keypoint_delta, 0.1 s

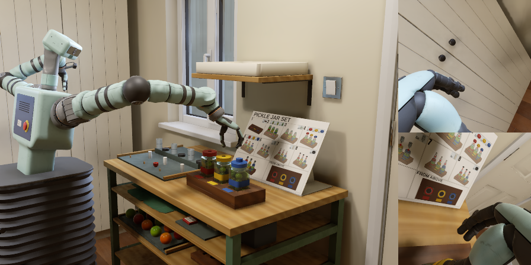R 119 340 1487, 0 100 -1, 98 0 -18, 38, tips 13 14 104, 20 65 105, 6 64 105. L -725 179 2166, 0 100 -1, 26 -1 -97, 81, tips 13 10 103, 18 -89 104, 3 -90 105. Base. Camera 525, 0 19 98, 100 1 0

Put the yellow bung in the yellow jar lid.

R487507563495500488506500510t500500500i500500500m500500500 L500500500 B500500500
